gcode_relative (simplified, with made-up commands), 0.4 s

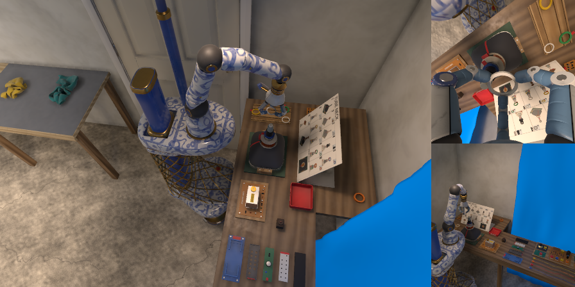R 404 82 318, -9 0 -100, 86 50 -8, 42, tips 0 -30 133, 25 14 132, -25 14 132. Base. Camera 390 -774 1366, -17 51 -84, 98 20 -8

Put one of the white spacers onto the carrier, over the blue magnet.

G91 G1 X5.1 Y-47.0 Z-21.9 A1.4 B1.9 C9.8 S27.5
